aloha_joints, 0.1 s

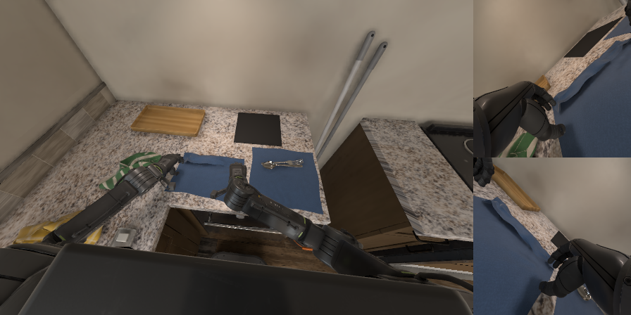R joints 22 12 -66 109 -21 -80 63, 439 50 968, 27 3 -96, 95 11 28, 34, tips 12 16 105, 18 63 105, 3 63 105, -11 63 102, -23 65 92. L joints -13 52 -13 121 14 -41 39, 453 285 973, 28 -3 -96, -95 12 -29, 36, tips 13 -15 104, 17 -64 105, 3 -64 105, -11 -64 102, -23 -66 92. Torso joints 880. Base. Head 6 54. Camera 125 9 1540, 58 6 -81, 10 -100 0
[-0.231, 0.913, -0.227, 2.112, 0.240, -0.720, 0.676, 0.44, 0.013, -0.015, 0.104, 0.017, -0.064, 0.105, 0.003, -0.064, 0.105, -0.011, -0.064, 0.102, -0.023, -0.066, 0.092, 0.385, 0.217, -1.160, 1.896, -0.371, -1.398, 1.093, 0.43, 0.012, 0.016, 0.105, 0.018, 0.063, 0.105, 0.003, 0.063, 0.105, -0.011, 0.063, 0.102, -0.023, 0.065, 0.092, 0.880, 0.000, 0.000, 0.000, 0.100, 0.948]

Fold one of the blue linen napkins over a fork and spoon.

[-0.254, 1.086, -0.252, 2.152, 0.435, -0.731, 0.639, 0.47, 0.013, -0.014, 0.104, 0.017, -0.064, 0.105, 0.003, -0.064, 0.105, -0.011, -0.065, 0.102, -0.023, -0.067, 0.092, 0.239, 0.145, -1.033, 1.968, -0.314, -1.434, 0.857, 0.47, 0.012, 0.014, 0.105, 0.018, 0.064, 0.105, 0.003, 0.064, 0.105, -0.011, 0.065, 0.102, -0.023, 0.067, 0.092, 0.880, 0.000, 0.000, 0.000, 0.100, 0.948]
